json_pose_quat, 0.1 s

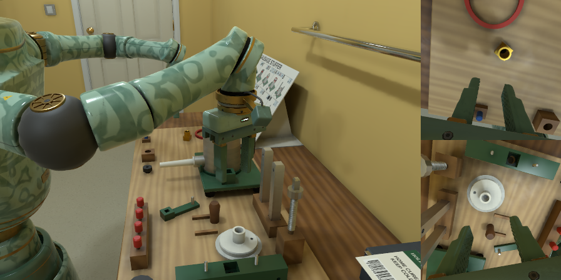R 596 -289 191, -1 0 -100, -89 -47 1, 50. L 520 300 114, -1 0 -100, -1 -100 0, 30. Base. Camera 472 -819 485, 14 91 -39, 99 -15 -1
{"right": {"position": [0.596, -0.289, 0.191], "rotation": [0.003, 0.856, -0.517, -0.002], "gripper": 0.050}, "left": {"position": [0.520, 0.300, 0.114], "rotation": [0.000, -1.000, 0.006, 0.003], "gripper": 0.030}, "base": [0.000, 0.000, 0.000]}

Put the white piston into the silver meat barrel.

{"right": {"position": [0.604, -0.291, 0.138], "rotation": [0.003, 0.856, -0.517, 0.000]}}
